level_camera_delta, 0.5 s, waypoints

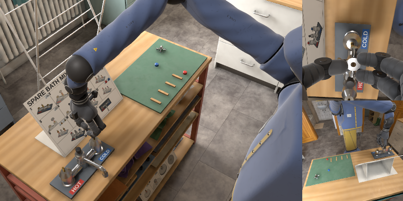R -256 1013 758, 1 100 0, 84 -1 -55, 12, tips 0 -19 158, 15 16 160, -15 16 160. Base. Camera 1192, -1 74 67, 100 1 0

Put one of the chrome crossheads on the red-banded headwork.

R418509379500500501488t500508496i500494497m500494497 B500500500
